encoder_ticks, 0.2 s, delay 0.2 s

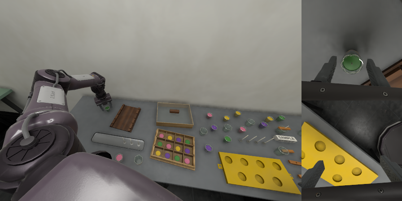R joints 97 74 -109 97 -78 0 43, 439 -423 1016, 0 0 -100, -93 36 0, 110. L joints 82 69 -122 53 -54 20 -36, 405 638 896, 0 0 -100, 89 -46 0, 58. Torso joints 855. Base. Head 32 46. Camera 123 44 1566, 58 37 -73, 54 -84 0
3155,2894,806,3150,1165,2051,2542,110,2976,2839,655,2653,1434,2278,1639,58,855,0,0,2048,2417,2575

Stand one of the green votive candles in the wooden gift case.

3155,2894,806,3150,1165,2051,2542,110,2975,2838,655,2652,1434,2279,1639,35,855,0,0,2048,2417,2575
